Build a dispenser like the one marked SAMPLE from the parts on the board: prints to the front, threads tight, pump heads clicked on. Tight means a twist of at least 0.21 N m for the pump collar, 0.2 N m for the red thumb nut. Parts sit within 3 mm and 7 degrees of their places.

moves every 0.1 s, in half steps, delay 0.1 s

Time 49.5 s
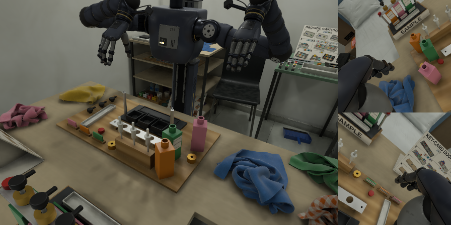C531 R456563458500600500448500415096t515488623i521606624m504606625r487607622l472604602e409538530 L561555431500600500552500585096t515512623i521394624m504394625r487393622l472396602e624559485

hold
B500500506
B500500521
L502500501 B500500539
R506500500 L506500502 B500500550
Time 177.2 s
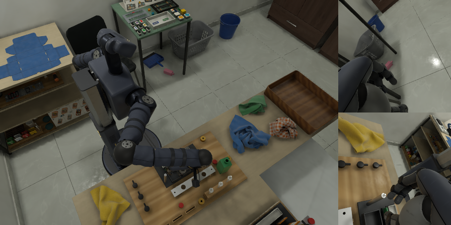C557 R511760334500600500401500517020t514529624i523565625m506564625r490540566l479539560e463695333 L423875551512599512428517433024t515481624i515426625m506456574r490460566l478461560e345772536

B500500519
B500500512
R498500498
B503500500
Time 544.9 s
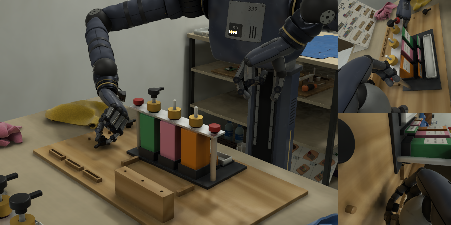C521 R456634559459572444580499440011t515529624i515566625m507544565r490541558l479541553e440576673 L551586509500600500595500470042t515482624i524425625m506425625r490460566l479461560e646547526

R494478488542532462500t501507499r500501499
R492482488538532458500
R492486490534532456500
R492490490532532456500t500507498
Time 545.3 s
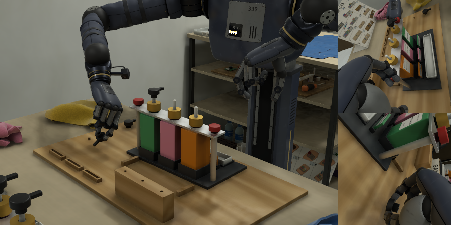C521 R455630557473594478564500423012t515529624i515566625m507545564r490542557l479541552e439573663 L551586509500600500595500470042t515482624i524425625m506425625r490460566l479461560e646547526

R490492490530530454500
R488496492526530452500
R488500494524532450500
R488502496522532450500e508512478
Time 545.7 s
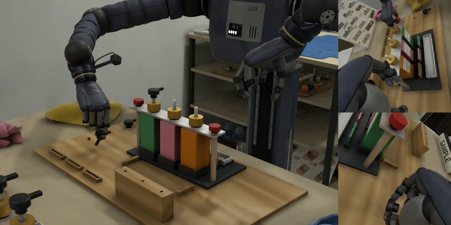C521 R455629556505600502544499410012t515529624i515566625m507545564r490542557l478541552e440574654 L551586509500600500595500470042t515482624i524425625m506425625r490460566l479461560e646547526

R488504496518530448500e508514480
R488504496514530448500
R488508498512532446500
R488510500508532446500
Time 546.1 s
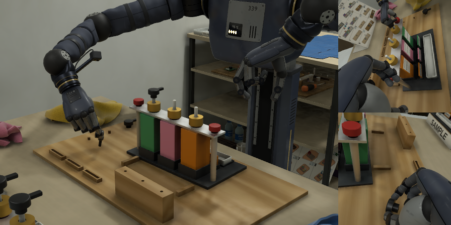C521 R454629556544589510523500403012t515529624i515566625m507545564r490542557l478541552e442577650 L551586509500600500595500470042t515482624i524425625m506425625r490460566l479461560e646547526

R488512502506530446500
R490510502504526452500
R494508502500522462500
R498506502498516472500
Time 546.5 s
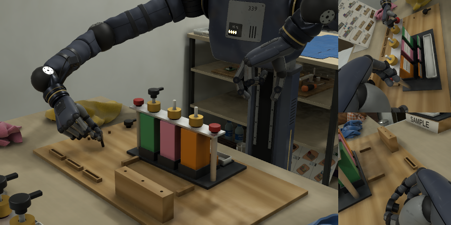C521 R453630555573568502503500400012t515529624i515566625m507545564r490542557l478541552e445585650 L551586509500600500595500470042t515482624i524425625m506425625r490460566l479461560e646547526

R498504502500510480500
R500502500500506490500
hold
R500500500500500500500
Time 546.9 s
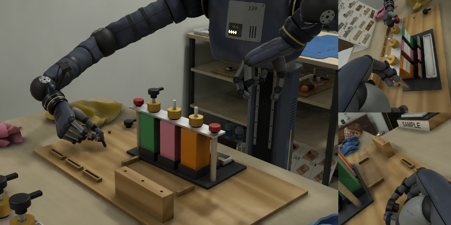C521 R452630555584553494493500400012t515529624i515566625m507545564r490542557l478541552e446589651 L551586509500600500595500470042t515482624i524425625m506425625r490460566l479461560e646547526

hold
hold
R500504500
R500508500500500502500
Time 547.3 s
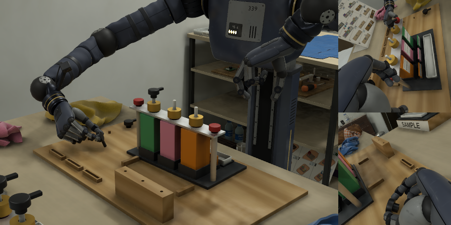C521 R452630555585553493492500400012t515529624i515566625m507545564r490542557l478541552e446589651 L551586509500600500595500470042t515482624i524425625m506425625r490460566l479461560e646547526

R500508502500500510500
R498504502500500520500
R496502502502500532500
R496504500504500542500e480462522
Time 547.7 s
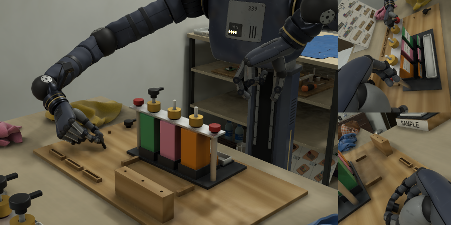C521 R452632555581559493492500400012t515529624i515566625m507545564r490542557l478541552e446588653 L551586509500600500595500470042t515482624i524425625m506425625r490460566l479461560e646547526

R496504500504500550500
R496502500504500556500
R500500500506500556500
R502498500504500550500
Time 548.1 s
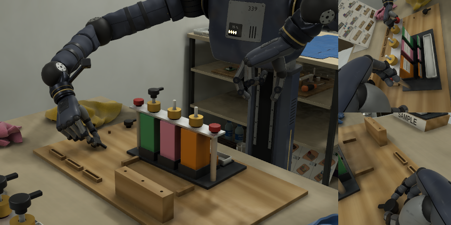C521 R450634555560580495492500400011t515529624i515566625m507545564r490542557l478541552e442580657 L551586509500600500595500470042t515482624i524425625m506425625r490460566l479461560e646547526

R502500500502500530500
hold
R498502502500500502500t499507499i501494499
hold
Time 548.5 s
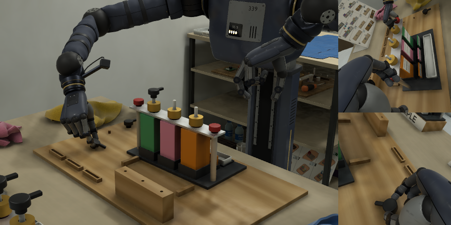C521 R450634555534594497492500400011t515529624i515566625m507545564r490542557l478541552e440574659 L551586509500600500595500470042t515482624i524425625m506425625r490460566l479461560e646547526

hold
R498500500500500494500
R494502500498500488500
R492504500496500482500
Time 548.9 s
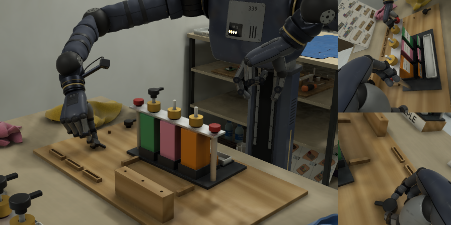C521 R449634556535593497492500400011t514530624i515567625m507545564r490542557l478541552e440575659 L551586509500600500595500470042t515482624i524425625m506425625r490460566l479461560e646547526

R492504502496500478500
R490504502496500472500t501508498i501491498
R490506500496500468500t501509497i501490497m500500499r500501499l500500499
R490508500494500468500t501511497i502488497
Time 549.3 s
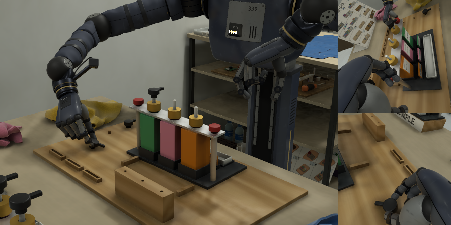C521 R448634556550587495492499400011t514530624i515566625m507545564r490542557l478541552e441579659 L551586509500600500595500470042t515482624i524425625m506425625r490460566l479461560e646547526

R490508502494500468500t501513496i502487497
R494508502496500472500t501515496i502486497m500500499
R496506502498500478500t501515495i502486496
R498504500498498486500
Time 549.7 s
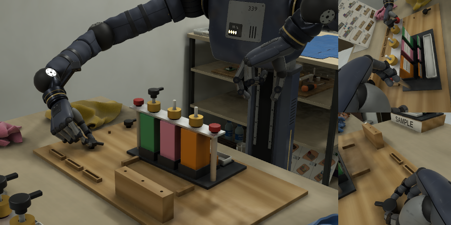C521 R447635556567574492491497400010t514530624i515566625m507545563r490543556l478541551e444586655 L551586509500600500595500470042t515482624i524425625m506425625r490460566l479461560e646547526

R498504500498498492500
R500502500500500496500
hold
hold
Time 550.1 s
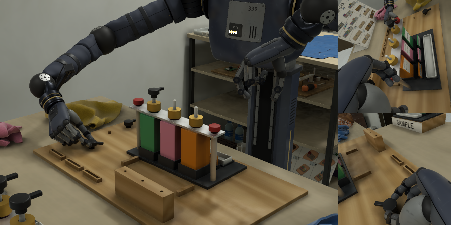C521 R446635556573568491492496400010t515530624i515566625m507545563r490543556l478541551e445588653 L551586509500600500595500470042t515482624i524425625m506425625r490460566l479461560e646547526

hold
Rt501507498i501492498
Rt500499500i500499500
Rt500499500i500501500
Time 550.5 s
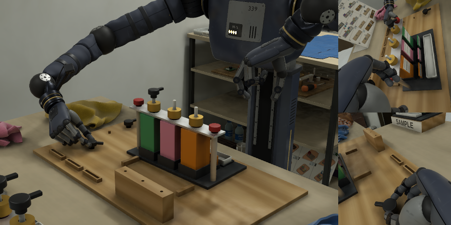C521 R446635556573567491491497400011t515530624i515566625m507545563r490543556l478541551e445588653 L551586509500600500595500470042t515482624i524425625m506425625r490460566l479461560e646547526

Rt500498500i500503500
Rt500497500i500504500
Rt500491500i500508500m500499503r500499502l500499501
Rt500490500i500508500m500499506r500498504l500499504
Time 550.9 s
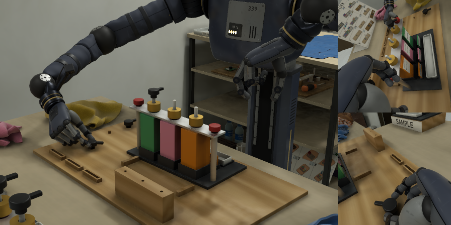C521 R446635556573567491491497400016t515526624i515570625m507545563r490543556l478541551e445588653 L551586509500600500595500470042t515482624i524425625m506425625r490460566l479461560e646547526

Rm500500506r500499503l500499503
Rm500500506r500497504l501499505
Rt501498501m500500505r500499505l501499504
Rm500500504l501499504
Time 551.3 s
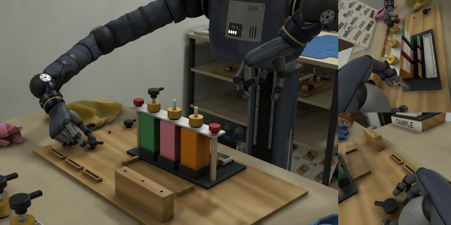C521 R446635556573567491491497400028t514517624i515577625m507544571r490540562l478540556e445588653 L551586509500600500595500470042t515482624i524425625m506425625r490460566l479461560e646547526

Rt500499500r500501503l500500502
R500496500500500504500
R500492500500500512500e490482508
R500486500502498522500r500500501
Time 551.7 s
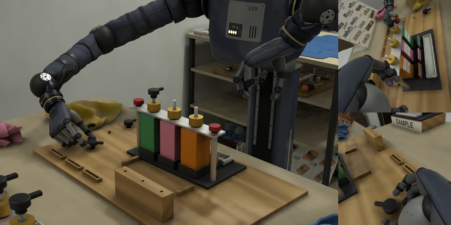C521 R446635556572569491491496400029t515516624i515577625m507544574r490540565l478539559e445587654 L551586509500600500595500470042t515482624i524425625m506425625r490460566l479461560e646547526

R502478500504498534500
R504476500504498544500
R508476498504498546500
R510480498504498546500
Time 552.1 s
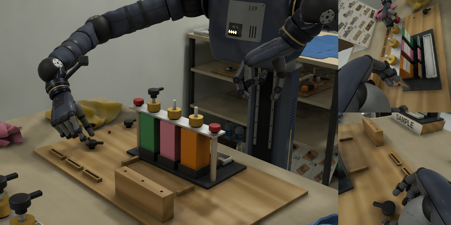C521 R446631556551586494494497400029t515516624i515577625m507544574r490540566l478539559e442580658 L551586509500600500595500470042t515482624i524425625m506425625r490460566l479461560e646547526

R512482496504498546500m500500501
R514488498506498546500
R514492498506498546500e492454492
R510496498504500540500
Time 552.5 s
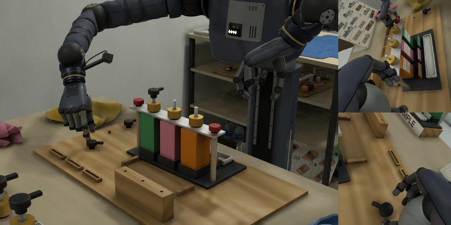C521 R447629556520598498496499400029t515516624i515577625m507544574r490540566l478539559e439570659 L551586509500600500595500470042t515482624i524425625m506425625r490460566l479461560e646547526

R506498498502500532500
R504500498502498520500
hold
hold
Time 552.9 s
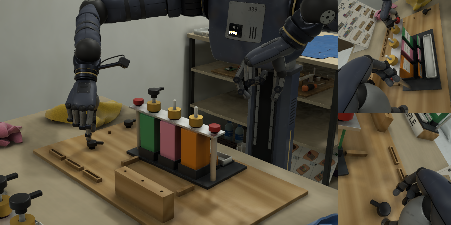C521 R448628555501600499496500400029t515516624i515577625m507544575r490540566l478539559e438565658 L551586509500600500595500470042t515482624i524425625m506425625r490460566l479461560e646547526

hold
Rt500499500i500502500
Rt500493501i501509501m499500511
Rt500483501i504519501m498514534
Rt500477500i506520500m499537546
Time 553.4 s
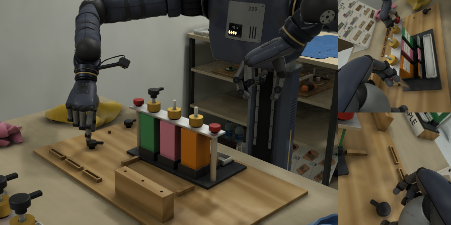C521 R448628555500600500497500400037t515512625i516584626m506543582r490540566l478539559e438565657 L551586509500600500595500470042t515482624i524425625m506425625r490460566l479461560e646547526

Rt500480498i506517498m501557536
Ri505510498m502541516
Rm501526501
Rm500511498
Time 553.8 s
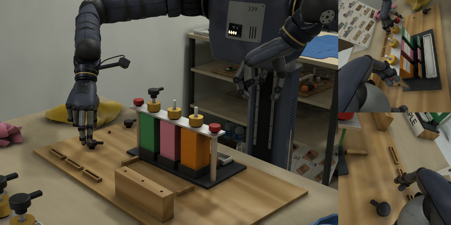C521 R448629555500600500497500400096t515489623i523604625m506598627r490540566l478539559e438565657 L551586509500600500595500470042t515482624i524425625m506425625r490460566l479461560e646547526

hold
Rt500507501i500492501m500490500
Rt500511501i500488500m500487500
Rt500514501i500491500m500488500
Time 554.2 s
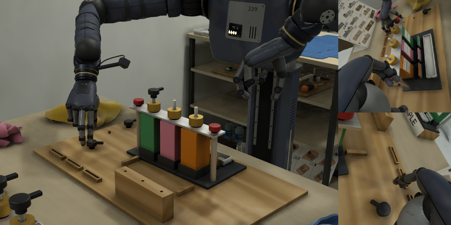C521 R448629555500600500497500400091t515493624i524598627m506599625r490540566l478539559e438565657 L551586509500600500595500470042t515482624i524425625m506425625r490460566l479461560e646547526

Rt500512500i500495498m500488500
Rt500511500i500492499m500488500
Rt500512500i500490500m500488500
Rt500511500i500488500m500489500
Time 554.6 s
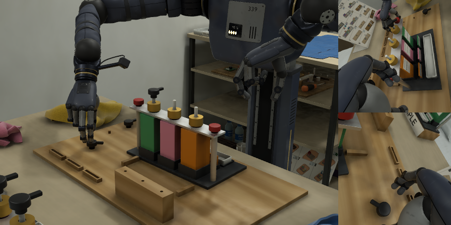C521 R448629555500600500497500400065t515507624i524589625m506585625r490540566l478539559e438565657 L551586509500600500595500470042t515482624i524425625m506425625r490460566l479461560e646547526

Rt500509500i500489500m500495500
Rt500502500i500495500m500496500
Rt500502500i500496500
hold
Rt501507499i500495499m500496499r500500498l500500499
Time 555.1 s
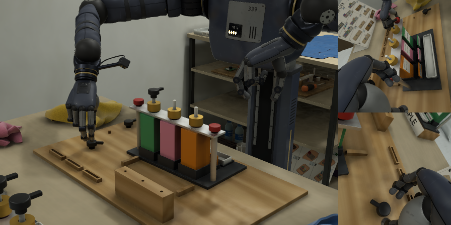C521 R448629555500600500497500400041t515518625i524574626m506574625r490540566l478539559e438565657 L551586509500600500595500470042t515482624i524425625m506425625r490460566l479461560e646547526

R502506502t500502500i500499500m500499500r499500500l501500500
R502516504500502500500i500501500m500501500
R504524504r500500501l500500501
R502526502t500499500
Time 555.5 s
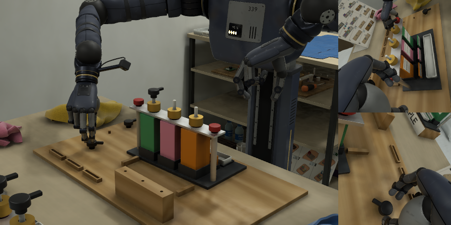C521 R448631556500600500496500400038t515521624i524573625m506573625r490540566l479539559e438566658 L551586509500600500595500470042t515482624i524425625m506425625r490460566l479461560e646547526

R502522502
hold
hold
hold
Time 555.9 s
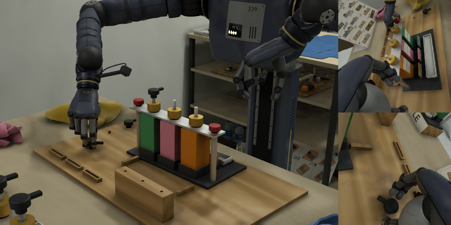C521 R449634556500600500496500400039t515520624i524574625m506574625r490540566l478539560e439568657 L551586509500600500595500470042t515482624i524425625m506425625r490460566l479461560e646547526

hold
R498504498t500505500i500496500m500496500
R498508498i500495500
Rt500505500i500495500m500496500
Rt500504500i500495500m500496500
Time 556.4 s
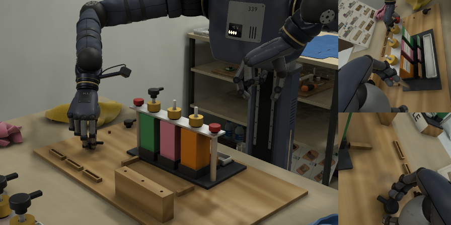C521 R448635556500600500496500400031t515524624i524570625m506571625r490540566l478539560e439568657 L551586509500600500595500470042t515482624i524425625m506425625r490460566l479461560e646547526

Rt500504500i500495500m500496500
Rt500504500i500495500m500496500
Rt500505500i500495500m500496500
Rt500499500i500501500m500496500
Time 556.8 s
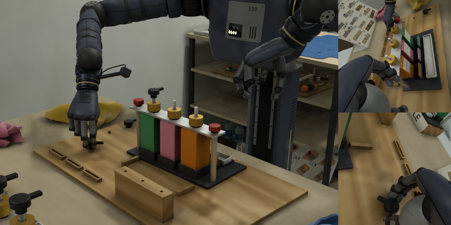C521 R448635556500600500496500400023t515528625i524565626m506566625r490540566l478539560e439568657 L551586509500600500595500470042t515482624i524425625m506425625r490460566l479461560e646547526

Rt500502499i500498499m501500500
Rt502517495i499491497m500494497r500500498l501500499
Rt503529490i498486496m499489495r500500497l501500497
Rt503529490i498486496m499488495r500500497
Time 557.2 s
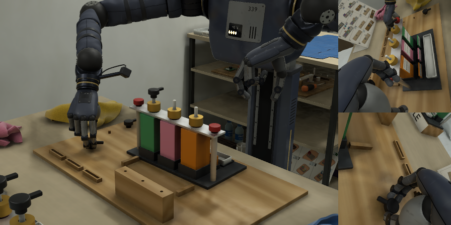C521 R448635556500600500496500400020t515529624i524564625m506565625r490540565l479539559e439568657 L551586509500600500595500470042t515482624i524425625m506425625r490460566l479461560e646547526

Rt503527490r500500497l501500497
Ri497485495m500488495r500500497
R500498500r500500497l500500498
R500496500r500500497l500500498
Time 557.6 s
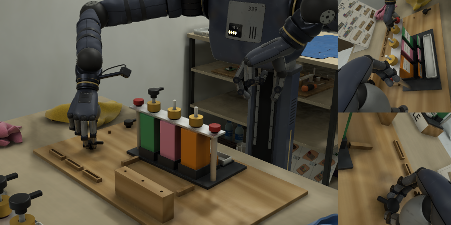C521 R448635556500600500496500400019t515530624i524563626m506565625r490540561l479539555e439568657 L551586509500600500595500470042t515482624i524425625m506425625r490460566l479461560e646547526

R500492500
R500490500r500501497l500501498
R500488500
R500488500
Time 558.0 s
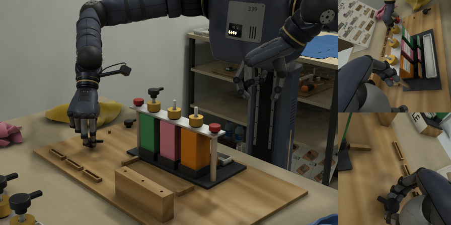C521 R448634556500600500496500400019t515530624i524564626m506565625r490540558l479540553e439568657 L551586509500600500595500470042t515482624i524425625m506425625r490460566l479461560e646547526

R500488500r500501499l500501499
R500490500
hold
Rr499501499l500501499
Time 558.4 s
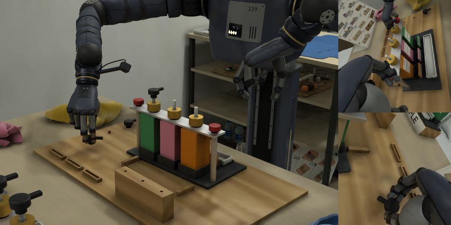C521 R448631556500600500496500400019t515530624i524564626m506565625r490541557l478541552e439567658 L551586509500600500595500470042t515482624i524425625m506425625r490460566l479461560e646547526

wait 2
R502488502
R502474500
R504456498500494500500
R510440494500486500500
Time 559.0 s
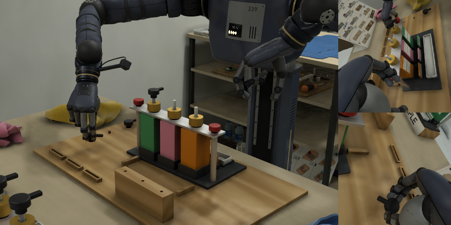C521 R448629556500600500496500400019t515530624i524564626m506565625r490542556l478542551e438566658 L551586509500600500595500470042t515482624i524425625m506425625r490460566l479461560e646547526

R522420488500478500500e498462490
R536408482502474500500
R550406476500472500500t503528489i498484494m499487494r500501500
R558412472500470500500
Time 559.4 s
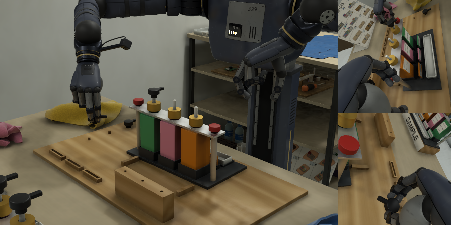C521 R453613553500600500510500401019t515530624i524564626m506565625r490542556l478542551e438559656 L551586509500600500595500470042t515482624i524425625m506425625r490460566l479461560e646547526

R566420468500470500500t504530488i497483494m500486494
R572428464500470500500
R578436462500470498500e518472440
R582442460502472498500
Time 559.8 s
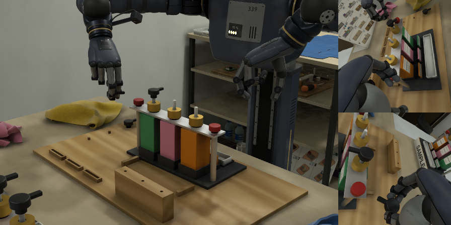C521 R465598548500600500529500404019t514530624i524563625m506564624r490543556l478542551e440554646 L551586509500600500595500470042t515482624i524425625m506425625r490460566l479461560e646547526

R588450458502472500500
R590460456500472500500
R594476454498472498500
R592490456498472498500e542496426
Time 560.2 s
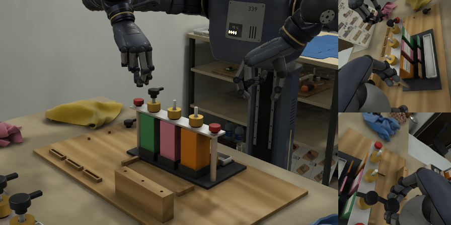C521 R483586539500600501549501413019t515530624i523563625m506564625r490543556l478542551e446549631 L551586509500600500595500470042t515482624i524425625m506425625r490460566l479461560e646547526

R578512464500474500500e538502440
R556528472500480500500t505532486i498482493m499485494
R532534484500488500500t505533485
R512528494498494500500
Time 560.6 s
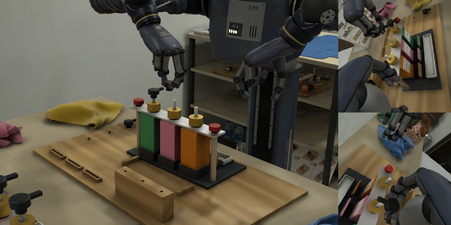C521 R502587530500600501566500425018t515530624i524563625m506564625r490543556l478542551e454550618 L551586509500600500595500470042t515482624i524425625m506425625r490460566l479461560e646547526

R502516500m500484493
hold
hold
hold
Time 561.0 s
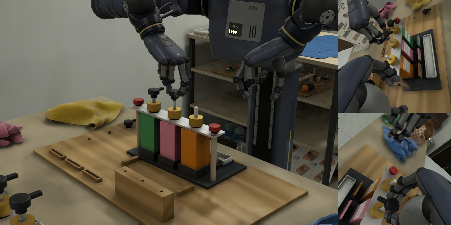C521 R503591529500600500568500427018t515531624i525563625m507565625r490543556l478542551e455552617 L551586509500600500595500470042t515482624i524425625m506425625r490460566l479461560e646547526

hold
R500502500500502500500
R500504500500506500500
R500506502
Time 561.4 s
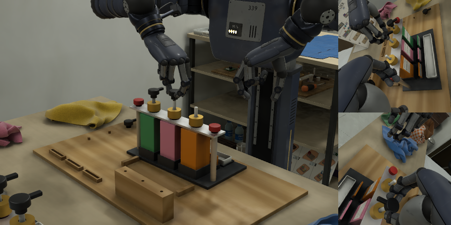C521 R503591529501600500568500426018t515531624i525563625m507565625r490543556l478542551e455552617 L551586509500600500595500470042t515482624i524425625m506425625r490460566l479461560e646547526

R498506502
R500508500
R500508500
R500508500t506534484i496481492m498483492
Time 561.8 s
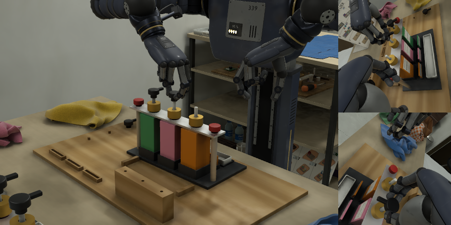C521 R503592529500600500566500425018t515531624i525563625m507565625r490543556l478542551e454553618 L551586509500600500595500470042t515482624i524425625m506425625r490460566l479461560e646547526

Rt507536483i495480492m498482492
hold
Rt506536483
hold
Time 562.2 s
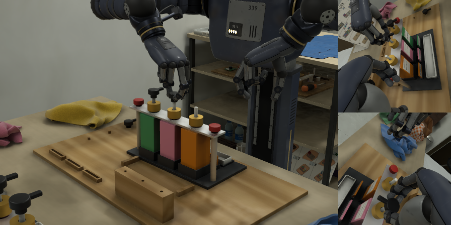C521 R503592529500600500566500425018t516530624i523563625m505563624r490543556l478542551e454553618 L551586509500600500595500470042t515482624i524425625m506425625r490460566l479461560e646547526

R500510500
R500516500t503536483m500485493
R498522500
R498524500
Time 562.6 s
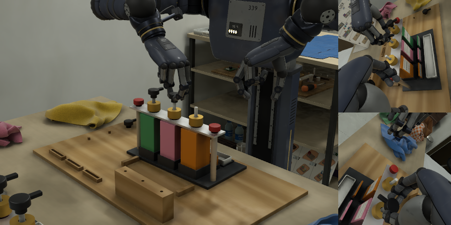C521 R504593529501600500566499425018t518530624i522564625m505563624r490543556l478542551e454553618 L551586509500600500595500470042t515482624i524425625m506425625r490460566l479461560e646547526

R498524500t501536483
hold
hold
hold
